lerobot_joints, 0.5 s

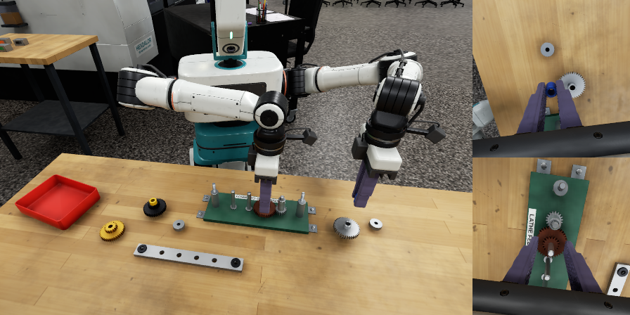R joints 116 2 -103 75 -62 86 -4, 454 43 53, 0 0 -100, 96 -30 0, 44. L joints 118 39 -103 79 110 -99 -68, 517 252 97, 0 0 -100, 96 -29 0, 18. Torso joints 216. Base. Camera 923 -80 568, -79 8 -61, 12 99 -2
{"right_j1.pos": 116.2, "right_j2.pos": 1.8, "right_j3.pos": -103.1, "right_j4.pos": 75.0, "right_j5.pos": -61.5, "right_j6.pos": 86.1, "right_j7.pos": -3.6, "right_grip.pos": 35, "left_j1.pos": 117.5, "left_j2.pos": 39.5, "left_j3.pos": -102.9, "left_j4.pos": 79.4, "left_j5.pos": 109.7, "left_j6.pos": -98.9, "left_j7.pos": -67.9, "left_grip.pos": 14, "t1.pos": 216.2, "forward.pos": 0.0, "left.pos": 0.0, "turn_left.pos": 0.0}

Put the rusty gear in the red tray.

{"right_j1.pos": 115.3, "right_j2.pos": 2.1, "right_j3.pos": -103.7, "right_j4.pos": 76.1, "right_j5.pos": -62.3, "right_j6.pos": 84.8, "right_j7.pos": -3.1, "right_grip.pos": 3, "left_j1.pos": 117.5, "left_j2.pos": 39.4, "left_j3.pos": -102.9, "left_j4.pos": 79.4, "left_j5.pos": 109.7, "left_j6.pos": -98.9, "left_j7.pos": -67.9, "left_grip.pos": 0, "t1.pos": 216.2, "forward.pos": 0.0, "left.pos": 0.0, "turn_left.pos": 0.0}
